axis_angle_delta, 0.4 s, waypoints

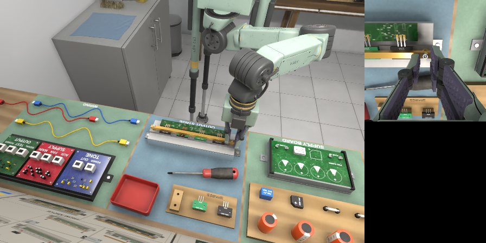R 670 166 76, 0 0 -100, -12 99 0, 15. Camera 1102 182 622, -61 -24 -75, -36 93 -1

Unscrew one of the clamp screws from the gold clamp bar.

position: -0.1 0.0 -0.1; rotation: 0.23 -0.95 -0.20 0.1; gripper: 0.0
